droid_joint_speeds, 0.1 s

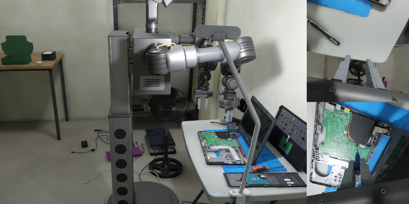R joints 98 -4 -123 95 -60 3 68, 471 -29 140, 4 -7 -100, 86 50 0, 11. L joints 89 30 -119 127 -66 -18 96, 373 215 115, 0 0 -100, -100 -4 0, 33. Torso joints 733. Base. Camera -1 -1473 803, 4 93 -36, 100 -4 1

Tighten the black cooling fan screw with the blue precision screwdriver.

[0.16, -0.07, -0.32, 0.17, 0.45, -0.09, -1.82, 1.00, -0.03, 0.01, -0.01, -0.02, 0.01, -0.03, -0.02, 0.70, 0.012, 0.000, 0.000, 0.00]
